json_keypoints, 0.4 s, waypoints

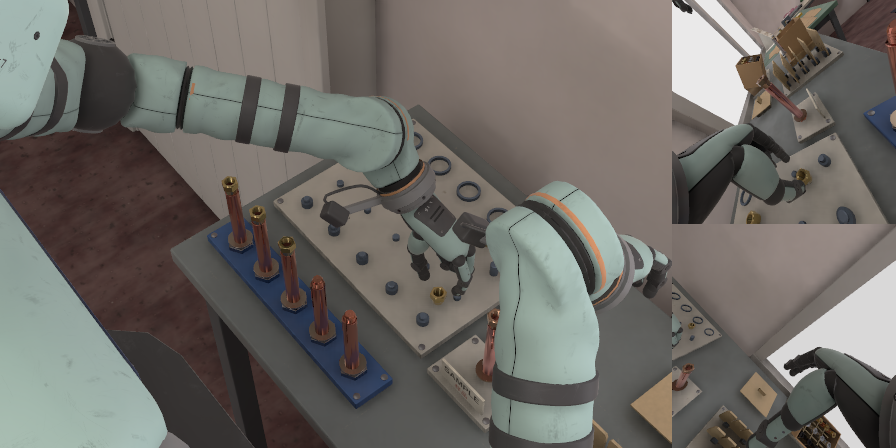R 448 -131 269, 0 0 -100, 100 0 0, 81, tips 13 -10 103, 18 89 104, 3 90 105. L 480 97 41, 0 0 -100, -35 94 0, 17, tips 13 -19 104, 13 -60 106, 5 -36 62. Base. Camera 2 -404 998, 35 52 -78, 80 -61 -4
{"right": {"points": [448.5, -130.3, 389.0, 397.9, -130.5, 269.2, 498.5, -130.5, 268.9], "thumb": [12.6, -10.3, 103.3], "index": [17.8, 89.0, 104.3], "middle": [3.4, 89.6, 105.3]}, "left": {"points": [480.0, 97.1, 160.6, 473.4, 114.3, 40.6, 486.2, 79.8, 40.6], "thumb": [12.9, -18.8, 104.5], "index": [12.9, -60.0, 105.7], "middle": [5.1, -36.4, 62.1]}, "base": [0.0, 0.0, 0.000]}

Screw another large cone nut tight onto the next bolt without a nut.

{"right": {"points": [448.8, -130.5, 388.9, 398.3, -130.7, 268.9, 498.9, -130.8, 268.8]}, "left": {"points": [480.1, 96.9, 145.4, 472.5, 114.1, 25.4, 488.7, 80.8, 25.4], "thumb": [13.4, -18.5, 104.5], "index": [12.8, -59.7, 105.8], "middle": [4.7, -36.6, 62.0]}}
